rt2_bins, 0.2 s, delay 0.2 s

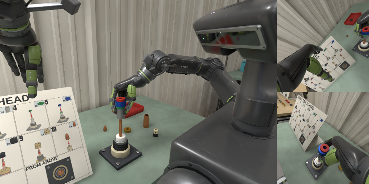R 396 2 188, -17 37 -91, 88 48 3, 19, tips 15 29 124, 24 62 125, 6 64 124, -10 42 56, -22 42 51. L 411 245 318, 2 0 -100, -94 34 -1, 96, tips 15 12 123, 21 -106 124, 4 -106 125, -13 -107 122, -28 -104 102. Base. Camera -25 335 429, 68 -67 -30, -70 -72 3

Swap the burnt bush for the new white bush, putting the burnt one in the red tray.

0 128 128 115 128 128 128 243 128 128 128 128 128 128 128 128 128 128 128 128 128 128 128 128 128 128 128 128 128 0 128 128 128 128 128 128 128 128 128 128 128 128 128 128 128 128 128 128
